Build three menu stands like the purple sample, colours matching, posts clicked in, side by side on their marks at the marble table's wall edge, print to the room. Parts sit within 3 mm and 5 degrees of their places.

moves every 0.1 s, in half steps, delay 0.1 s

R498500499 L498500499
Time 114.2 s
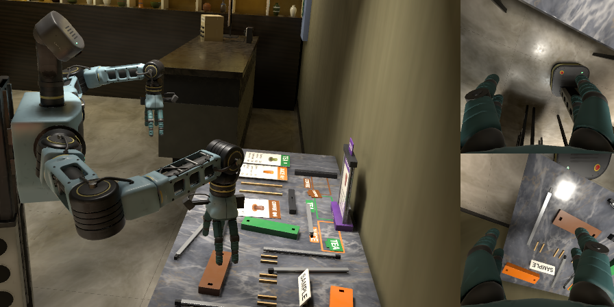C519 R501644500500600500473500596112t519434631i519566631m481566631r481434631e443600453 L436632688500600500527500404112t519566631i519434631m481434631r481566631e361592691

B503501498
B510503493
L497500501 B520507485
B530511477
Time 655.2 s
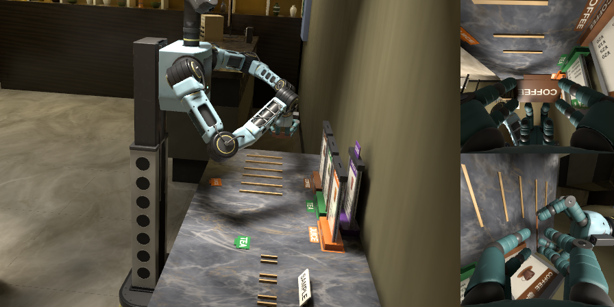C519 R561634710507571570508430571019t518482631i519518631m481518631r481482632e501629631 L562641718492571430599501489057t518537620i519464619m481464619r481537620e526586820

R500526525
R498518515
R499510511500500500500
hold
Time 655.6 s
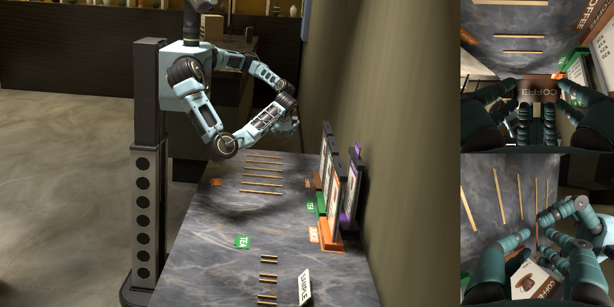C519 R561638714507571570509430570019t518482631i519518631m481518631r481482632e500630633 L562641718492571430599501489057t518537620i519464619m481464619r481537620e526586820

hold
R498500499t500506500i500495500m500494500r500506500
hold
Rt500506500i500495500r500507500
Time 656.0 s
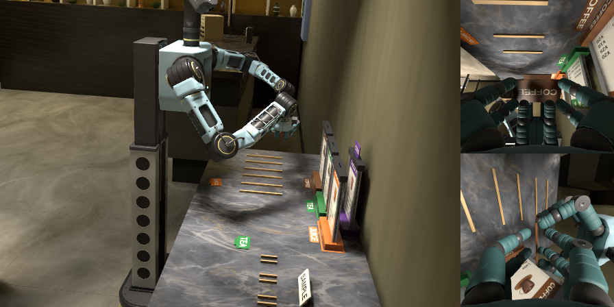C519 R561638714507571570509430571013t518486631i519515631m481515631r481485632e501630634 L562641718492571430599501489057t518537620i519464619m481464619r481537620e526586820

Rt500506500i500495500m500494500r500507500
Rt500506500i500495500m500494500r500507500
Rt500506500i500495500m500494500r500507500
Rt500501500i500495500m500494500r500503500
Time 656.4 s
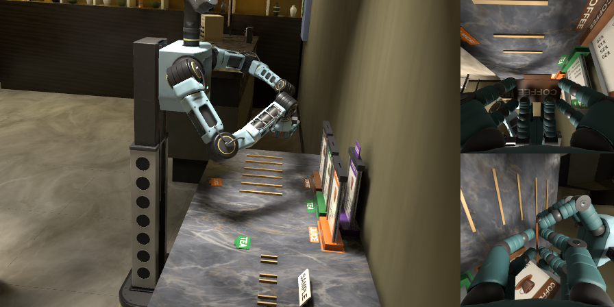C519 R561638714507571570509430571001t518492632i519509631m481509632r481492632e501630634 L562641718492571430599501489057t518537620i519464619m481464619r481537620e526586820

Ri500495500m500499499r500501499
Rt500505498i500496498m500494497r500507497
Rt500511496i500490495m500488494r500515493
Rt500515492i500483490m500481490r500522488
Rt500515493i500482490m500480490r500522488
Rm500480489
Rt500513493 Lt500494499i499509498m499509499r499491498
L497498501501500498500t500498500i500503500m500503500r500497500
L496496503t500501502i500498502m500498502r500501502
L497494505t500503504i500497504m500497504r500503504
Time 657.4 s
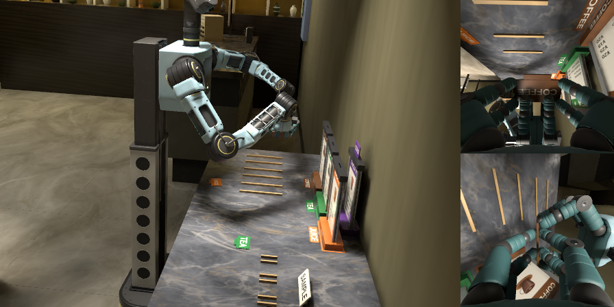C519 R561639714507571570509430571000t518494631i519507631m481507631r481494631e501630634 L562641718492571430599500489057t518537620i519464620m481464619r481537620e526586820

L497488510
L499480518r500502503
L500470528i500499502m500499502
L502460538
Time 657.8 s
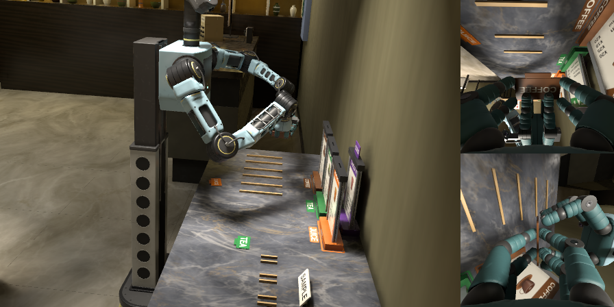C519 R561638714507571570509430571000t518494631i519508631m481507631r481494631e501630634 L562639721493571430599500489063t518540624i519460623m481460623r481540624e525585822

L502454542
L502464533
hold
L499490506
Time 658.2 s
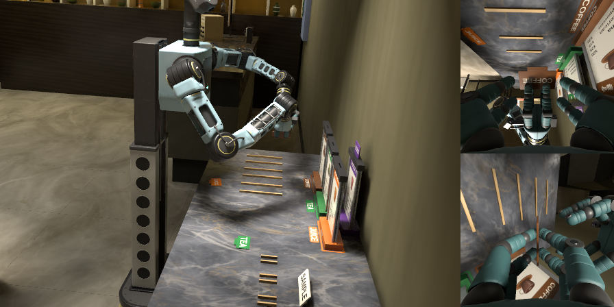C519 R561638714507571570509430571000t518494631i519508631m481507631r481494631e501630634 L562633726493571430599500489064t518540624i519460624m481460624r481540624e521583825

hold
hold
hold
hold
B506507500
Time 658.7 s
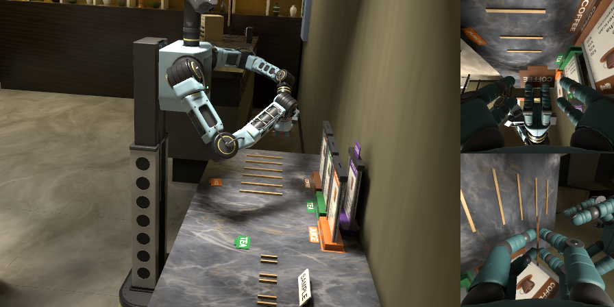C519 R561638714507571570509430571000t518494631i519508631m481507631r481494631e501630634 L562633726492571430599500489064t518540624i519460624m481460624r481540624e521582825

B516519500
B527531500
B532538500
Rt500512494i500481490r500520489 B533538500
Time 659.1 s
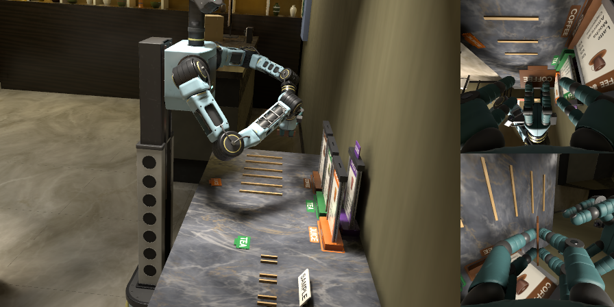C519 R571638723507571570509430570000t518494631i519508631m481507631r481494631e511630643 L573633735493571430599500489064t518540624i519460624m481460624r481540624e531583835

B528533500
B519522500
hold
hold
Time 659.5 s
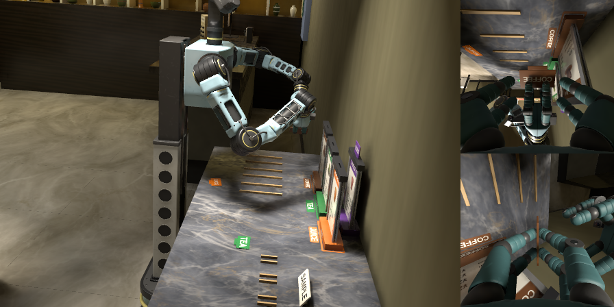C519 R582639733507571570509430571000t518494631i519508631m481507631r481494631e520630652 L583633746492571430599500489064t518540624i519460624m481460624r481540624e541582844

hold
hold
hold
hold
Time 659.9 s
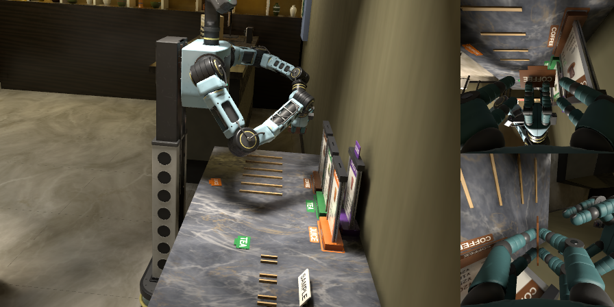C519 R580638732507571570509430571000t518494631i519508631m481507631r481494631e520630652 L582633744493571430599500489064t518540624i519460624m481460624r481540624e540583843

hold
hold
hold
hold
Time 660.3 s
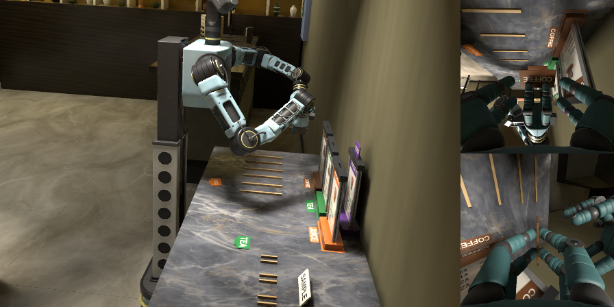C519 R581638732507571570509430571000t518494631i519508631m481507631r481494631e520630652 L582633744493571430599500489064t518540624i519460624m481460624r481540624e541582843

hold
R498472487496496491500
R495440472491492483500
R493400455486488472500
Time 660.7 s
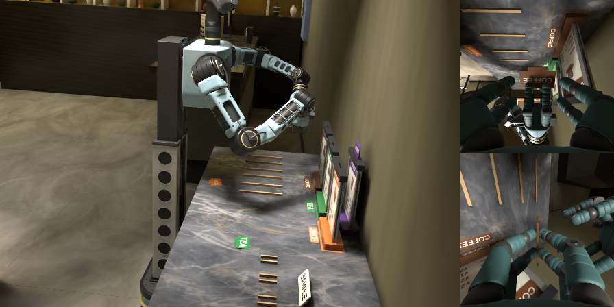C519 R581635731508572569505431572000t518494631i519508631m481507631r481494631e521629650 L582633744492571430599500489064t518540624i519460624m481460624r481540624e541582843

R493374443484484463500
R492356441481482457500
R491346442479480452500
R490340448478480449500
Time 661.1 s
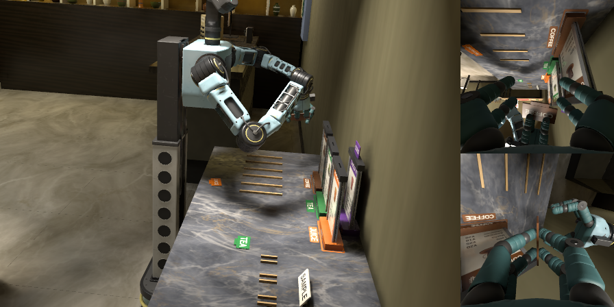C519 R580615722518576563485439578000t518494631i519508631m481507631r481494631e527621645 L582633744492571430599500489064t518540624i519460624m481460624r481540624e541582843

R490338453477480448500e561408470
R490336460476480445500e560390467
R494334467473478441500e555370460
R496334475472478440500e550362468
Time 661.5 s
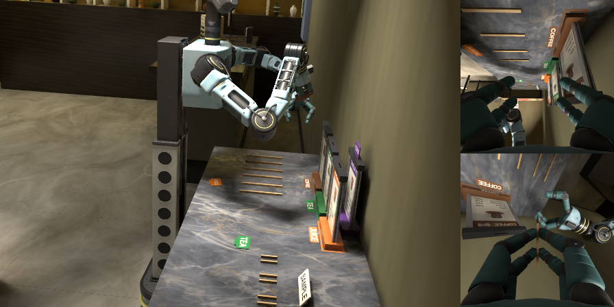C519 R580590715534576555461458582000t518494631i519508631m481507631r481494631e537605639 L582633744492571430599500489064t518540624i519460624m481460624r481540624e541582843

R501336482469478437500e536352468
R509348492464478438500e532356488
R521366500458476440500
R536404509449476448500e522384517 Le503500499
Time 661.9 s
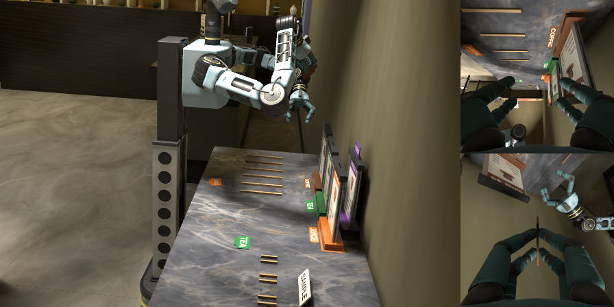C519 R582566713552571547442490581000t518494631i519508631m481507631r481494631e543582636 L582633744492571430599500489064t518540624i519460624m481460624r481540624e541582843

R553448516441474462500t500512495i500480489e517402523
R569510516435472482500e517428535
R578562512433472501500e519458543
R579608506435470521500
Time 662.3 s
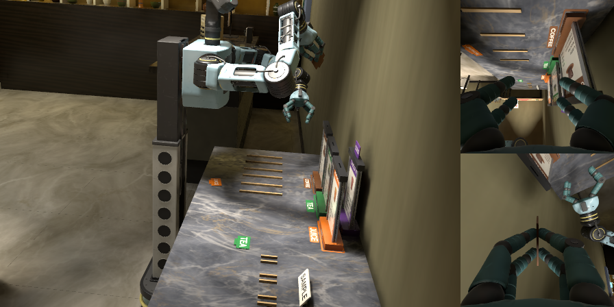C519 R591562715557576530431524569000t518494631i519507631m481507631r481494631e546569641 L582633744492571430599500489064t518540624i519460624m481460624r481540624e541582843

R573634500440468533500
R564650497447464541500
R554656494453460547500
R545658493460454551500
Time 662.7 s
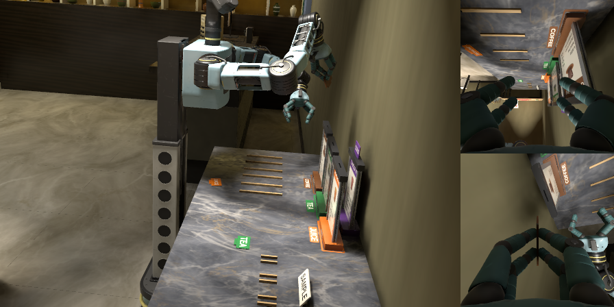C519 R602584715536592513415526546000t518494631i519507631m481507631r481494631e549571649 L582633744492571430599500489064t518540624i519460624m481460624r481540624e541582843

R534654492466452552500
R525636493475454545500
R515610494481460538500
R507580495490470526500
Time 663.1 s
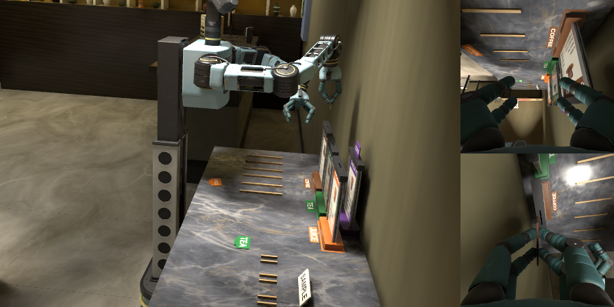C519 R607606713509600503402508520000t518494631i519507631m481507631r481494631e552575659 L582633744492571430599500489064t518540624i519460624m481460624r481540624e541582844

R502554497492480518500
R497532496497488510500
R497518498497494505500
hold
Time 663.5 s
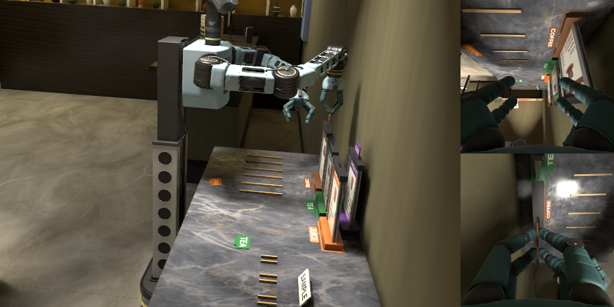C519 R608613713500600500401500511000t518494631i519507631m481507631r481494631e553577662 L582633744493571430599500489064t518540624i519460624m481460624r481540624e541582844

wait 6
R497500496
hold
hold
R496500495
R497504494
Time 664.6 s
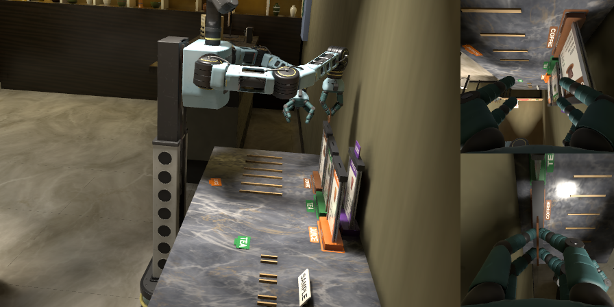C519 R608613713500600500401500511000t518494631i519507631m481507631r481494631e553577663 L582633744492571430599500489064t518540624i519460624m481460624r481540624e541582844

R495508493
R495510493
R495512493
R495512493
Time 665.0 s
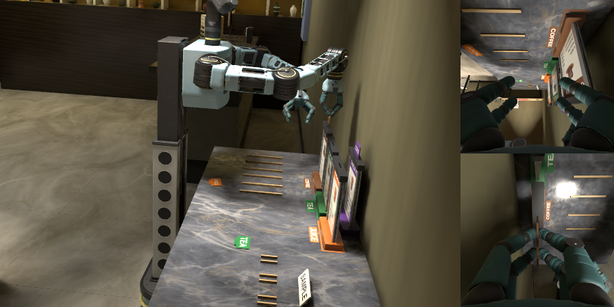C519 R607615712500600500401500511000t518494631i519507631m481507631r481494631e552578662 L582633744492571430599500489064t518540624i519460624m481460624r481540624e541582844

R495512493
R495514493
R496514495
R497514496
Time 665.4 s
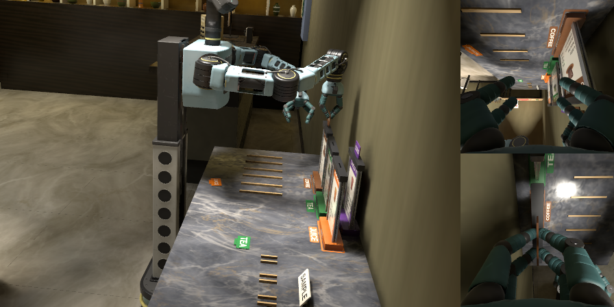C519 R607617711500600500401500511000t518494631i519507631m481507631r481494631e552579660 L582633744492571430599500489064t518540624i519460624m481460624r481540624e541582844

R498514499
R498514499
R497498498
hold
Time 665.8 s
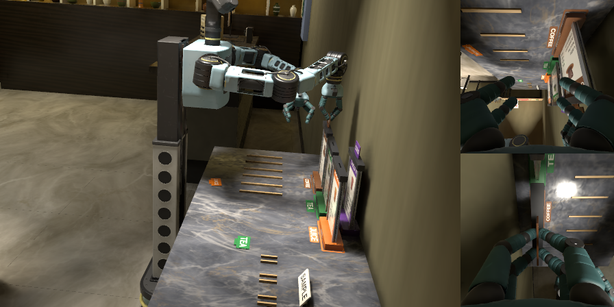C519 R607618711500600500401500511000t518494631i519507630m481507631r481494631e552580661 L582632744493571430599500489064t518540624i519460624m481460624r481540624e541582844

hold
hold
hold
hold
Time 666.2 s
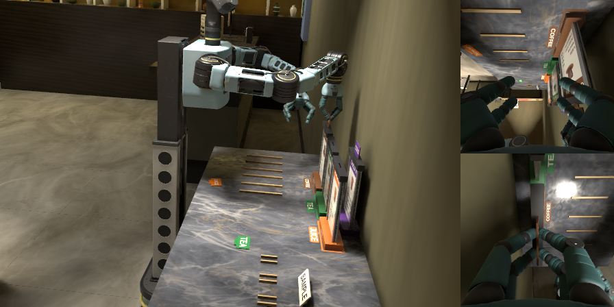C519 R607618711500600500401500511000t518494631i519507631m481507631r481494631e552580660 L582633744492571430599500489064t518540624i519460624m481460624r481540624e541582844

R497490501
R497482501501498498500
R497474501
R496470500
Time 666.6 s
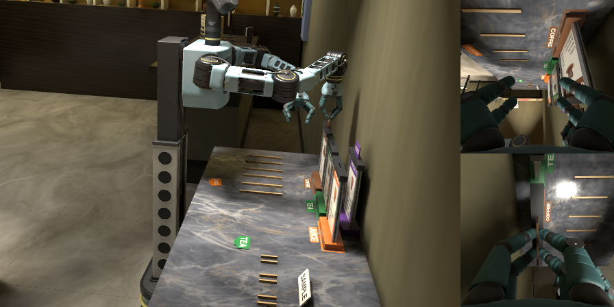C519 R607617711500600500401500510000t518494631i519507631m481507631r481494631e552579661 L582633744492571430599500489064t518540624i519460624m481460624r481540624e541582844

R497476498500500500500
hold
hold
hold
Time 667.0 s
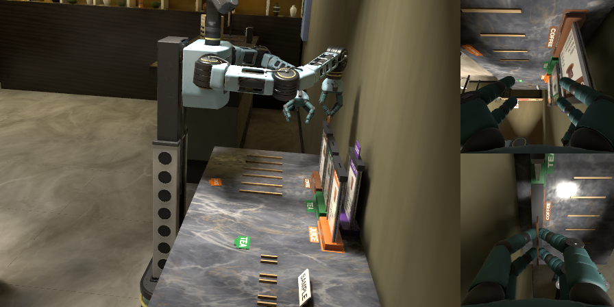C519 R607613712500600500401500510000t518494631i519507631m481507631r481494631e552578661 L582633744492571430599500489064t518540624i519460624m481460624r481540624e541582844

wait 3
R497502498
R498506499
R498510499
R498512499
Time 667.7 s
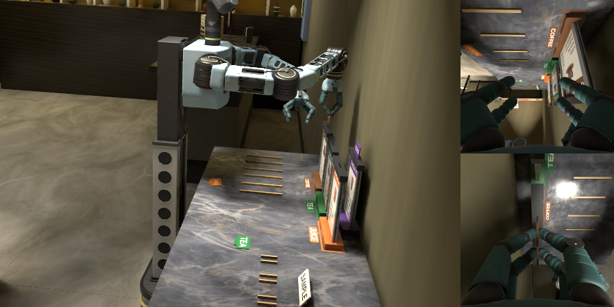C519 R607614712500600500401500510000t518494631i519507631m481507631r481494631e552578661 L582633744492571430599500489064t518540624i519460624m481460624r481540624e541582844

R498512499
R497512498499500497500
R497512498
R497514498
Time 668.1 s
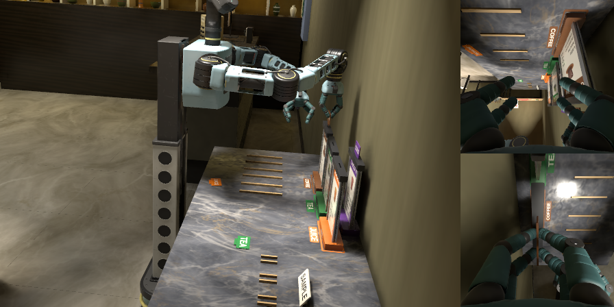C519 R607616712501600499401501510000t518494631i519507631m481507631r481494631e552579661 L582633744492571430599500489064t518540624i519460624m481460624r481540624e541582844

R498514499
R498514499
R498514499
R497514498
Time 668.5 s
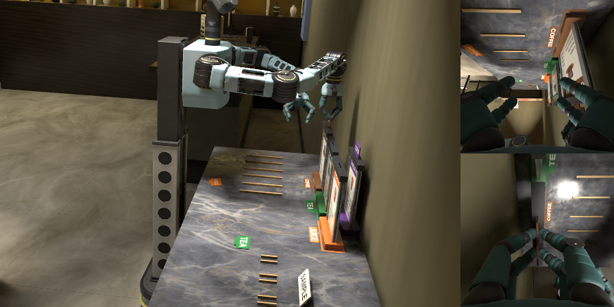C519 R607618712501600499401502510000t518494631i519507631m481507631r481494631e552580661 L582633744492571430599500489064t518540624i519460624m481460624r481540624e541582844

R497514496
R497514496
R497512498
R497498498
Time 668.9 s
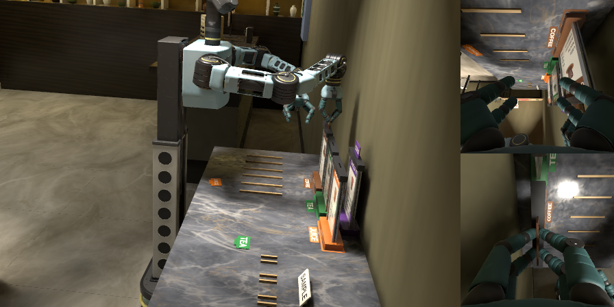C519 R607620712502600499401502510000t518494631i519507631m481507631r481494631e552581660 L582633744493571430599500489064t518540624i519460624m481460624r481540624e541582844

hold
hold
hold
hold
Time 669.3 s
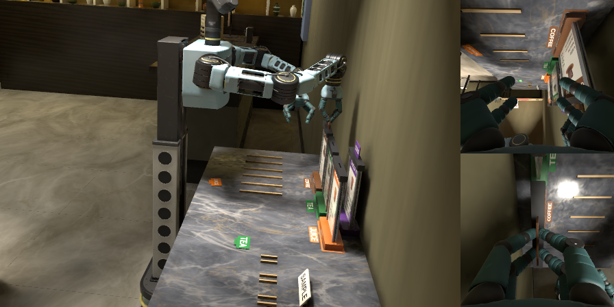C519 R607620712501600499401501510000t518494631i519507631m481507631r481494631e552581660 L582633744492571430599500489064t518540624i519460624m481460624r481540624e541582843

hold
Rt500511494i500482490m500482491r500518491
Rt500505498i500492496m500492497r500508497
Rt500499500i500501500m500501500r500499500
Rt500497500i500503500m500503500r500497500
Rt500495500i500504500m500504500r500496500
Rt500490500i500509500m500509500r500490499
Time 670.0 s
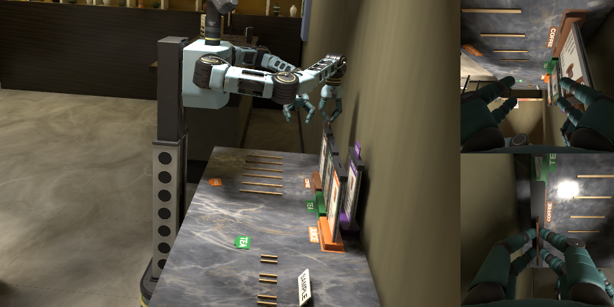C519 R607620712501600499401502510002t518491632i519510631m481510631r481491632e552581660 L582633744492571430599500489064t518540624i519460624m481460624r481540624e541582844

Rt500492500i500507500m500507500r500492499
Rt500496499i500504500m500504499r500495499
Rm500501500
R497494498
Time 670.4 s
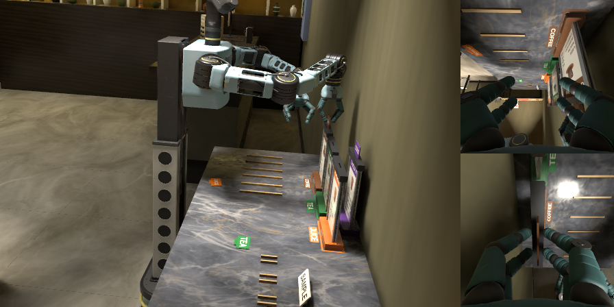C519 R607620712501600499401501510017t518484631i519516631m481516631r481484631e552581660 L582633744492571430599500489064t518540624i519460624m481460624r481540624e541582844

R497484498
R497468498
R497454498
R497456498
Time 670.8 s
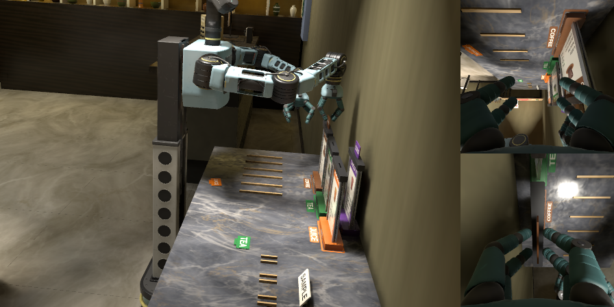C519 R607617712501600499401502510016t518484631i519516631m481516631r481484631e552580661 L582633744492571430599500489064t518540624i519460624m481460624r481540624e541582844

R497466498e503478506
R497482498e502476501
Re502482501
R498494499
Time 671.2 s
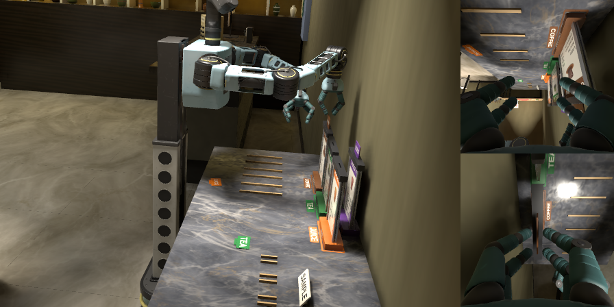C519 R607612712501600499401502510016t518484631i519516631m481516631r481484631e552576661 L582633744492571430599500489064t518540624i519460624m481460624r481540624e541582844

hold
hold
R497498498
hold
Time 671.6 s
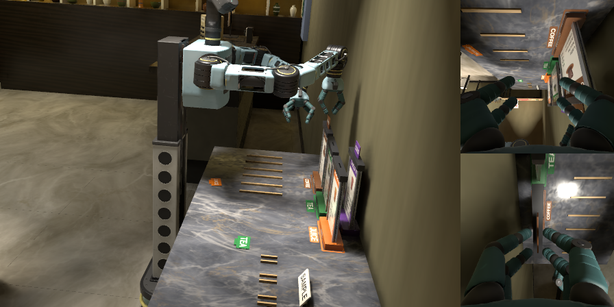C519 R607612712501600499401502510016t518484631i519516631m481516631r481484631e552576661 L582633744492571430599500489064t518540624i519460624m481460624r481540624e541582844

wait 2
R493492471497498496500
R489486441494496494500e488484447 Le505500496
R485484400494494494500e477476414
R481488375
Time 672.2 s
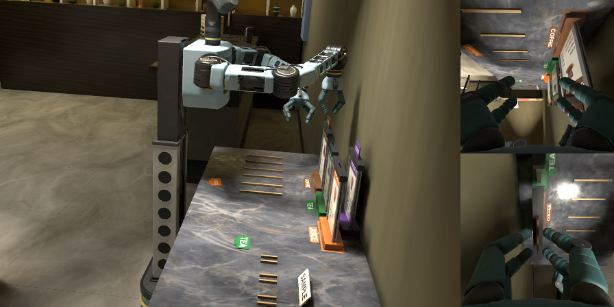C519 R607611707503600498400504509016t518484631i519516631m481516631r481484631e551574654 L582633745492571430599500489064t518540624i519460624m481460624r481540624e541582844

R482500377502502501500
R484512397506506506500
R490514437505506507500
R494510467
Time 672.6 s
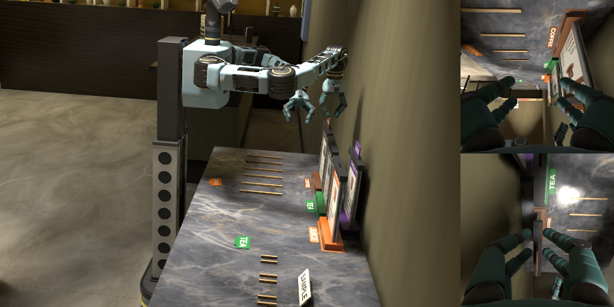C519 R604611689503600499401503510016t518484631i519516631m481516631r481484631e546575641 L582633744492571430599500489064t518540624i519460624m481460624r481540624e541582844

hold
hold
hold
hold
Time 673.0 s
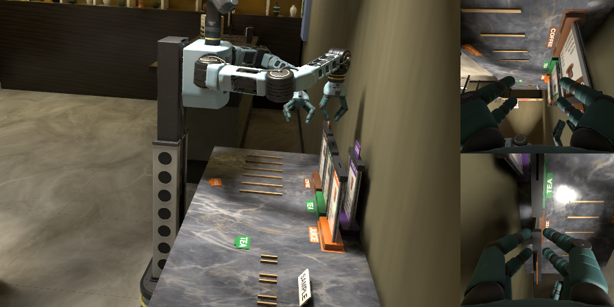C519 R604612687501600499401501511016t518484631i519516631m481516631r481484631e545575640 L582633744492571430599500489064t518540624i519460624m481460624r481540624e541582844

B498498500
B492494500
B483487500
B474480500
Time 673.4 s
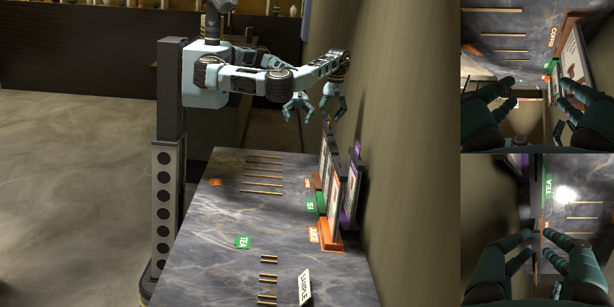C519 R602612686501600499401501511016t518484631i519516631m481516631r481484631e542575638 L580633743492571430599500489064t518540624i519460624m481460624r481540624e537582842

R490496494 B465473500
B458468500
B452463500
B449460500
